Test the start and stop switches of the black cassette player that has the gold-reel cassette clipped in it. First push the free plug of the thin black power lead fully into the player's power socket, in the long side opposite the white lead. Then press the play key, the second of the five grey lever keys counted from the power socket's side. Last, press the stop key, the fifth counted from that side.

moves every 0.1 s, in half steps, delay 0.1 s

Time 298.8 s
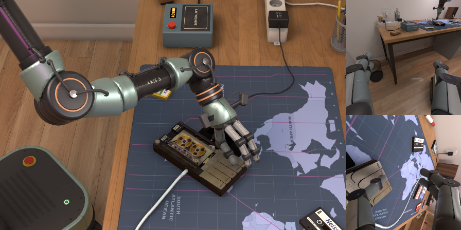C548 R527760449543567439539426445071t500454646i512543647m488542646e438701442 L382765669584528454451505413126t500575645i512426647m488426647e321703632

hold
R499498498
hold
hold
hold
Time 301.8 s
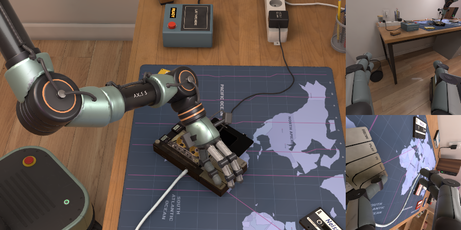C548 R517765438542567439539426445068t500457645i512543647m488542646e433693431 L381765669584528454451505413126t500575645i512426647m488426647e321703632

hold
Rt500497500
R501500496t500496500
R501492496t500495500
R499484496t500495500
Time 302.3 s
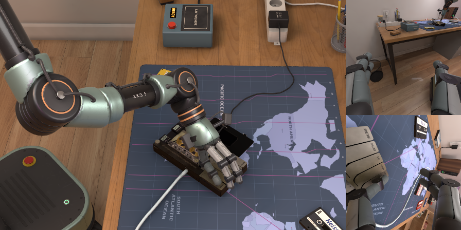C548 R517765438542567439539426445068t500458645i512543647m488542646e434693431 L381766669584528454451505413126t500575645i512426647m488426647e321703632

R499472498
R498464499t500499500
R498476501t500501500
hold
hold
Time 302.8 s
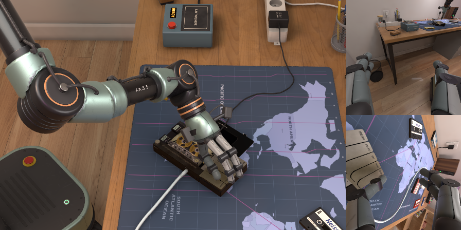C548 R517760438542567439539426445071t500455645i512543647m488542646e436687428 L381765669584528454451505413126t500575645i512426647m488426647e321703632

Rt500501500
R496494501
R490474516
R482454531
R479446540
R479446540
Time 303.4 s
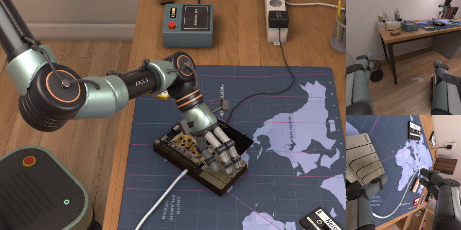C548 R515753443543567439539426445070t500455645i512543647m488542646e439681426 L381765669584528454451505413126t500575645i512426647m488426647e321703632

R478446538
R479450535
R487468521
hold
hold
